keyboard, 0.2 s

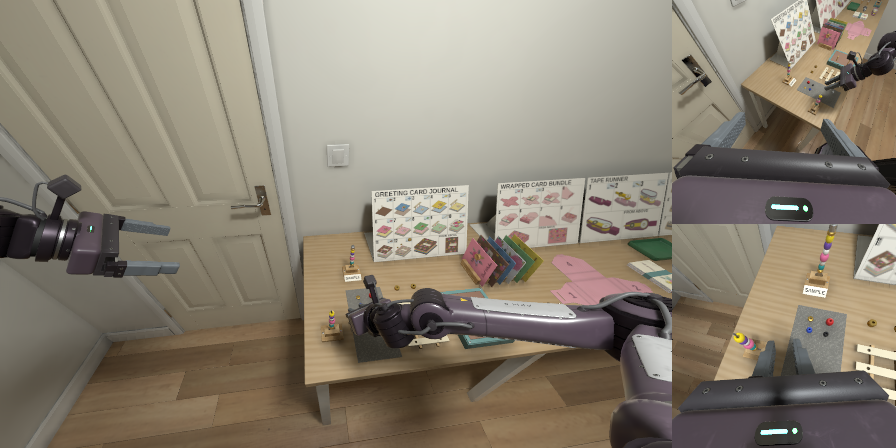R 61 600 346, -28 76 59, 90 0 43, 25. L -335 315 314, 62 62 48, 59 5 -81, 110. Base. Camera 734, 0 63 78, 100 0 0

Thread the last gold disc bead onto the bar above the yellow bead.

R> d10 f21 w41 i1 e3 L> w1
